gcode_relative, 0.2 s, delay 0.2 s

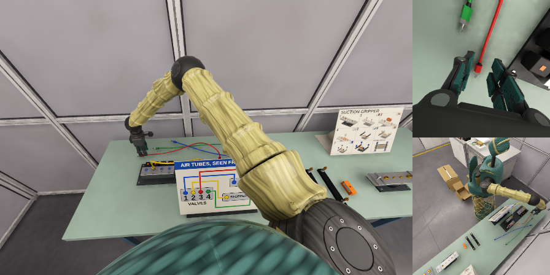R 869 -7 56, 2 6 -100, -94 33 0, 36. Base. Head -30 46. Camera 120 -41 834, 60 -35 -72, -50 -87 0

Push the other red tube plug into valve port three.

G91 G1 X1.9 Y-0.9 Z-12.7 A0.0 B0.0 C1.0 S35.7
